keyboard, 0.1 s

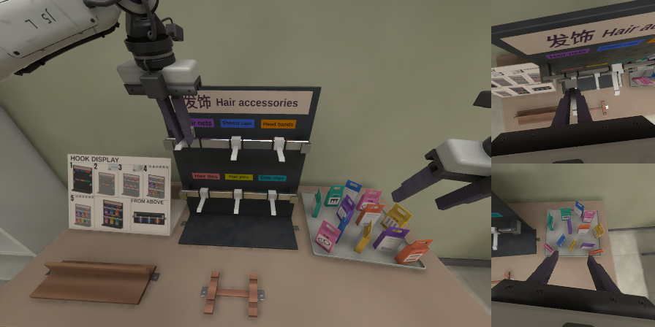R 386 264 260, 11 91 39, 96 0 -27, 73. L -152 169 376, 1 97 25, 100 0 -6, 13. Base. Head 2 33. Camera 584, 0 55 84, 100 0 0

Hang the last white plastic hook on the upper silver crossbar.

L> d2 f1 w7 x6
